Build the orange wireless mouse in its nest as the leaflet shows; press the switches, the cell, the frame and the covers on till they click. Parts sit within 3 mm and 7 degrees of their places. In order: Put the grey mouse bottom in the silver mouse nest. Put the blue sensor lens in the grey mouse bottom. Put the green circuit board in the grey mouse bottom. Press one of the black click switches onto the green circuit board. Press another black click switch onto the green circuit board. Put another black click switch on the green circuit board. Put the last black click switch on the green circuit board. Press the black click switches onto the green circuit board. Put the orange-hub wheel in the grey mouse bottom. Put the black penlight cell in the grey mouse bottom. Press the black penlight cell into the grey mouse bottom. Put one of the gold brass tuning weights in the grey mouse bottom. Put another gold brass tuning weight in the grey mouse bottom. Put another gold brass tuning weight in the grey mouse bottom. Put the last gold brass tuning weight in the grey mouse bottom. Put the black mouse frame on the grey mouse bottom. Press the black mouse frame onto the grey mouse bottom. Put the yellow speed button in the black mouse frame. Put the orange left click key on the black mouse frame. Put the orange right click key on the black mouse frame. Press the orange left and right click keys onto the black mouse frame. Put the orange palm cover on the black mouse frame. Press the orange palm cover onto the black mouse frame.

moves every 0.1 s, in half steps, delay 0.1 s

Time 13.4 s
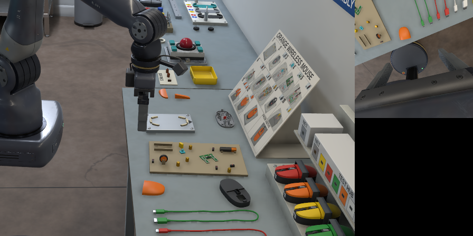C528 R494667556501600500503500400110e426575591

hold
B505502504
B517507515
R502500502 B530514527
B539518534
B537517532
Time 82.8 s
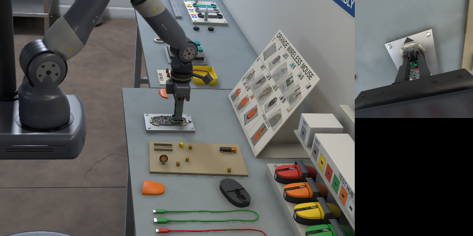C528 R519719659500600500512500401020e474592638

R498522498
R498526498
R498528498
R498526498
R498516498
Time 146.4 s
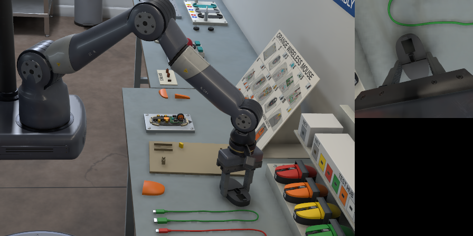C528 R559723566500600500408500460057e495615588

R480464540500484500504
R468466560500478500500
R460470576500472500500
R456474586502468500500
R454478588502466500500
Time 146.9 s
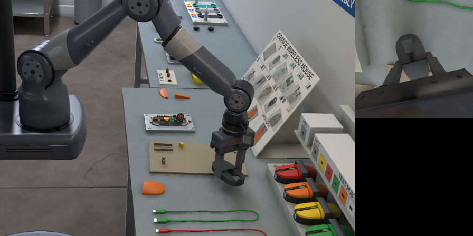C528 R551714581500600500418500443057e487601598

R454482586500466500500
R456484584500466502500
R458484582502466502500
R458486582502466500500
R458488580500466500500
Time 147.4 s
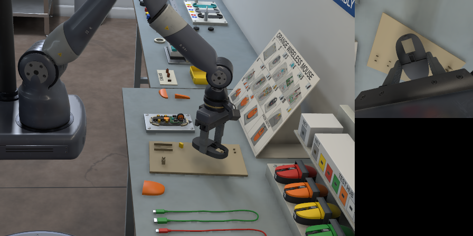C528 R540710604500600500441500420057e479592610

R456490582500464500500
R458490580502466500500
R458492580502466500500
R458494582500466500500
R458494584500466500500
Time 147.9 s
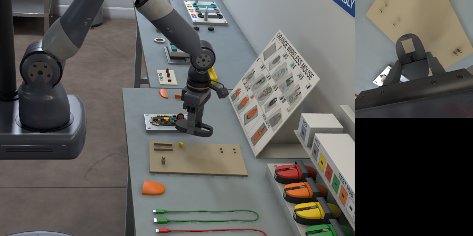C528 R528708626501600500470500405057e472587621

R456496586502466502500
R454500586502466502500
R456504586502468500500
R460508578502472500500
R466512566500478500500
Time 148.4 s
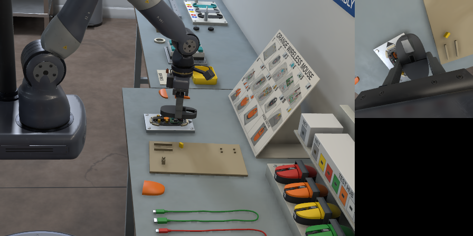C528 R516708650500600500501500400057e466585631

R474518544500484500500
R486522522502490500500
R494518506502494500500
R498508502
R500502500
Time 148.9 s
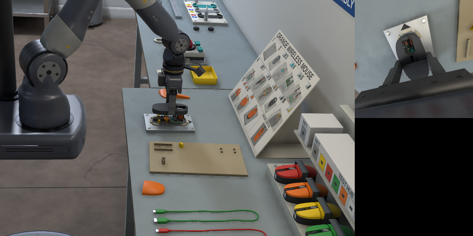C528 R512712658500600500512500401057e467587636

hold
hold
R498498498
hold
R498498496
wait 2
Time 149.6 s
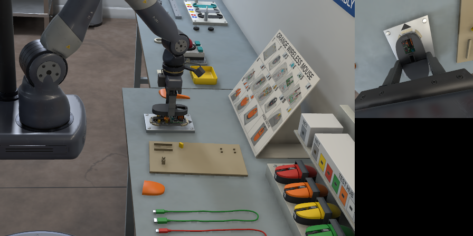C528 R512713658500600500512500401057e467587636

hold
R500510500
R498518500
R498522498
R500520498
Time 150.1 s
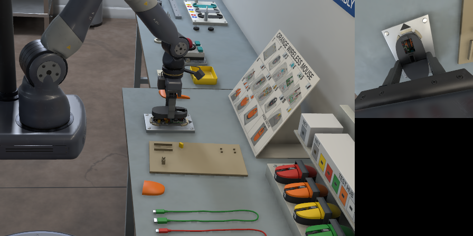C528 R512716658500600500512500401057e469588637

R500518498
R500514500
R498510498
R498506498
hold
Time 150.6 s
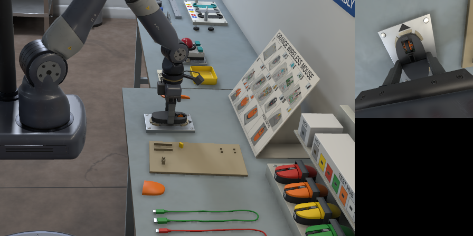C528 R512720658500600500512500401057e472590638

hold
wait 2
R498500498500500500510
R498500498500500500508
hold
hold
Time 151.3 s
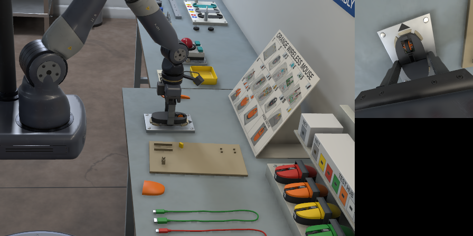C528 R512720658500600500512500401065e472591638

R500496500
R500488500
R500480498
R500474498
R500478498
R498488498
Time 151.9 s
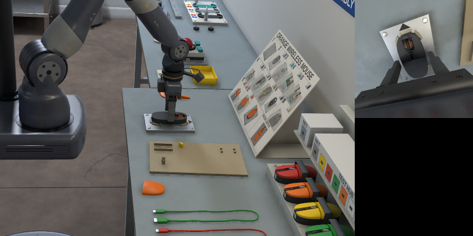C528 R512716658500600500512500401065e470589637

hold
hold
R500500500500500500463
hold
hold
